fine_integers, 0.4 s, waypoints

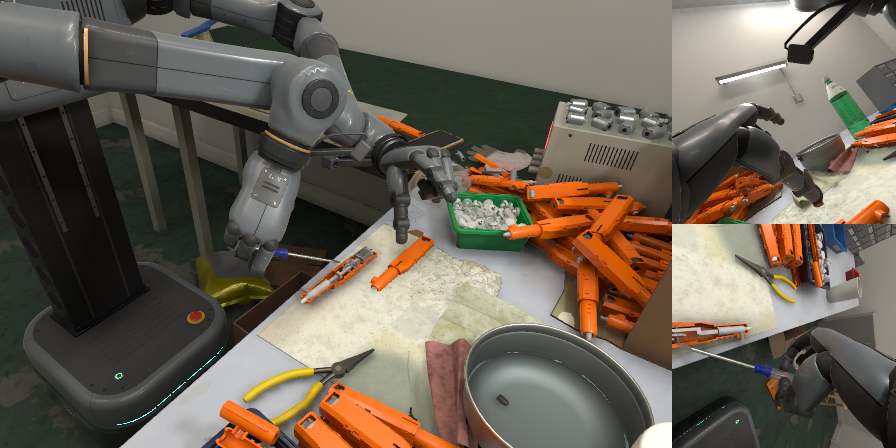R 594 -59 811, -50 4 -87, 40 -88 -27, 0, tips 17 33 107, 25 56 109, 6 45 64, -14 43 56. L 774 103 853, 69 -49 -53, -52 18 -84, 73, tips 33 14 121, 30 -110 121, 6 -40 65, -13 -38 59. Camera 956 -388 1192, -46 67 -57, 82 58 2
59442,-5894,81062,-28007,-6934,7270,35,1697,3342,10749,2474,5586,10870,560,4467,6363,-1357,4297,5626,77425,10254,85252,-12934,20967,-12577,7316,3313,1436,12099,2956,-11037,12067,560,-4022,6454,-1303,-3764,5934

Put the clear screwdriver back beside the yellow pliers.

59327,-6281,81135,-27999,-6943,7282,0,2026,4632,10158,2374,4180,9777,560,4469,6354,-1349,4306,5629,77423,10243,85253,-12935,20967,-12574,7333,3287,1480,12082,2963,-11021,12073,560,-4023,6444,-1283,-3768,5924
